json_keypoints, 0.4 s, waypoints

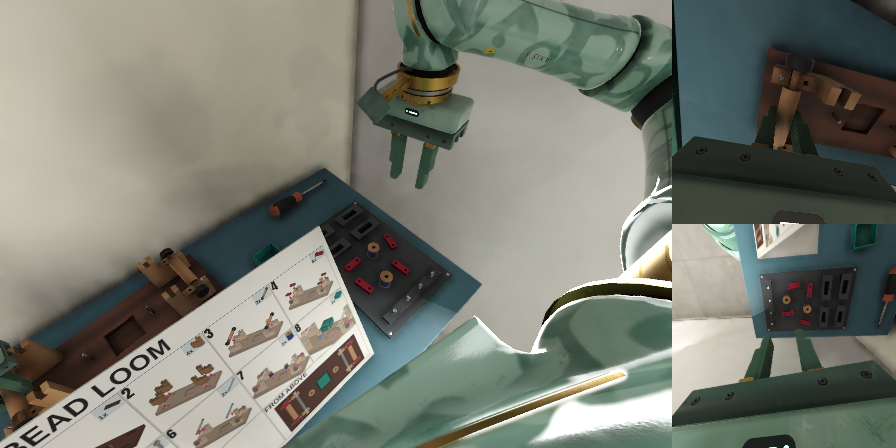R 343 -308 314, -7 0 -100, 93 36 -7, 32. L 449 361 71, 1 0 -100, 32 -95 0, 21. Base. Head -31 50. Camera 106 -39 610, 55 -32 -77, -51 -86 0
{"right": {"points": [351.7, -307.9, 433.6, 318.7, -316.9, 315.7, 367.0, -298.5, 312.2]}, "left": {"points": [447.9, 360.9, 190.6, 455.3, 341.7, 70.6, 442.3, 380.1, 70.5]}, "base": [0.0, 0.0, 0.000], "head": [-0.535, 0.881]}

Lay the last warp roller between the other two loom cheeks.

{"right": {"points": [351.7, -308.0, 433.6, 318.6, -316.9, 315.7, 366.9, -298.5, 312.2]}, "left": {"points": [447.8, 360.5, 184.1, 451.5, 350.9, 64.1, 445.1, 369.9, 64.1]}, "base": [0.0, 0.1, 0.000], "head": [-0.537, 0.879]}
